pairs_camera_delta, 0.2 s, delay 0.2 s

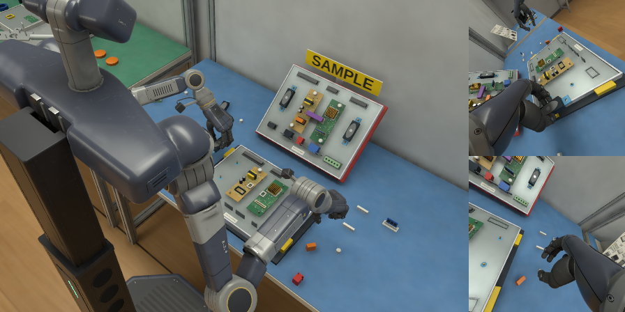R 257 174 1247, -1 68 73, 80 -44 41, 25, tips 15 27 124, 24 67 125, 6 67 125, -10 40 66, -21 39 59. L -53 -49 1512, -1 68 73, -79 -45 41, 23, tips 16 -29 124, 24 -66 125, 7 -66 125, -10 -43 56, -22 -41 51. Base. Camera 1978, 1 -68 -73

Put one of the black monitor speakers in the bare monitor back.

R: position x=+0 y=+0 z=+0 thumb thumb_x=+0 thumb_y=+0 thumb_z=+1 little little_x=-1 little_y=+0 little_z=+0 | L: position x=+32 y=+59 z=-25 rotation rx=+0.0 ry=+1.6 rz=+1.3 grip=-15 thumb thumb_x=+1 thumb_y=-21 thumb_z=-7 index index_x=-1 index_y=+9 index_z=-3 middle middle_x=-1 middle_y=+12 middle_z=-4 ring ring_x=+0 ring_y=+0 ring_z=+0 little little_x=+0 little_y=+0 little_z=+0 | base forward=+0 left=+0 turn_left=+0.0
